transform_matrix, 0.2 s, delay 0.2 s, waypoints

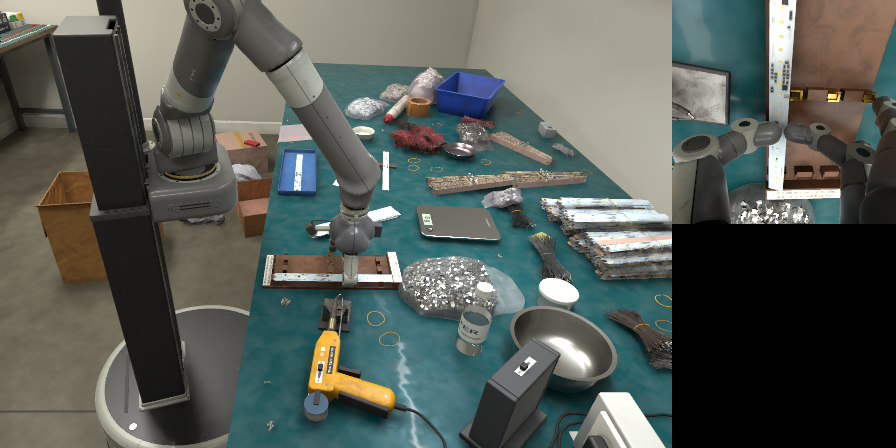R 376 -287 27, 0 6 -100, 29 96 6, 2, tips 0 -15 156, 30 104 171, 0 10 159, -30 100 173. Base. Camera 40 -1093 727, 30 79 -54, 95 -32 5
matrix: -0.957 0.289 -0.005 0.376 0.289 0.955 0.061 -0.287 0.022 0.057 -0.998 0.027; gripper: 0.002; thumb: 0.000 -0.015 0.156; index: 0.030 0.104 0.171; middle: 0.000 0.010 0.159; ring: -0.030 0.100 0.173
base: 0.000 0.000 0.000

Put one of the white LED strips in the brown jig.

matrix: -0.957 0.289 0.017 0.378 0.289 0.956 0.046 -0.287 -0.003 0.049 -0.999 0.025; gripper: 0.000; thumb: 0.000 -0.014 0.157; index: 0.030 0.100 0.174; middle: 0.000 0.007 0.157
